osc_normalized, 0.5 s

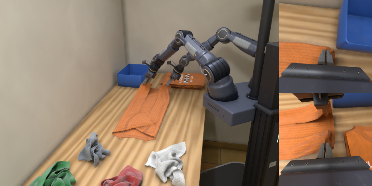R 576 245 75, 32 44 -84, 81 -59 0, 4. L 685 394 76, 32 44 -84, 81 -59 0, 4. Base. Camera -1003 1009 809, 86 -29 -41, -34 -94 -5

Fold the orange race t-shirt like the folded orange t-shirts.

[-0.004, 0.000, 0.028, 0.000, 0.000, 0.000, 0.90, -0.003, 0.002, 0.027, 0.000, 0.000, 0.000, 0.90, 0.000, 0.000, 0.000]
